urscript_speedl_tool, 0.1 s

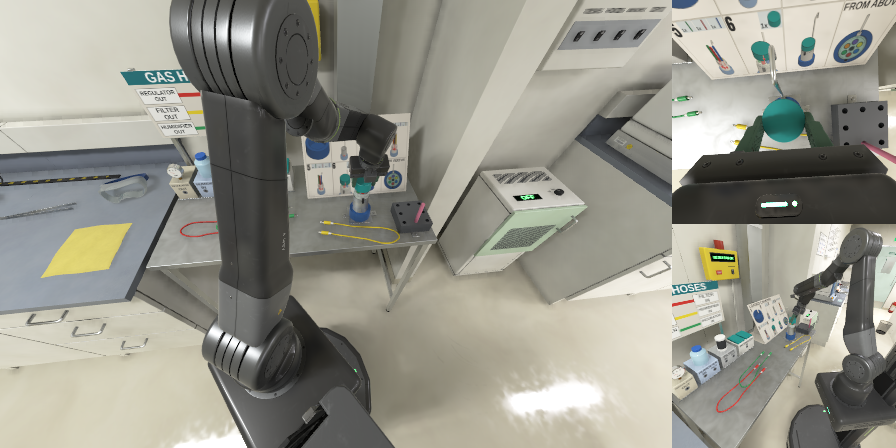R 91 496 576, -4 94 34, 99 0 10, 55. Base. Camera 664, 0 78 63, 100 0 0

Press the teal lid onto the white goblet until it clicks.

speedl(in_tool([0.000, 0.000, 0.000, 0.00, 0.00, 0.00]), a=5)
rq_move(151)
set_base([0.000, 0.000, 0.00])
